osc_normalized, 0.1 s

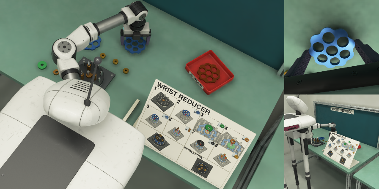R 807 147 29, 0 0 -100, 56 -83 0, 103. Base. Camera -302 -385 1791, 44 18 -88, 50 -86 7

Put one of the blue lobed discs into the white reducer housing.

[-0.037, 0.013, 0.138, -0.005, 0.004, 0.112, -0.69, 0.000, 0.000, 0.000]
